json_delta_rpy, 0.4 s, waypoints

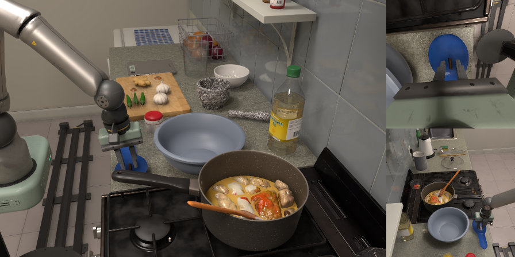R 422 -173 27, 13 -1 -99, -99 1 -13, 25. Camera 434 -1007 649, 18 83 -53, 98 -20 0

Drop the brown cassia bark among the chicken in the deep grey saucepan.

{"arm": {"position": {"x": 0.5, "y": -0.2, "z": -3.4}, "rotation": {"roll": 0.0, "pitch": 0.0, "yaw": -0.5}, "grip": 0.08}}
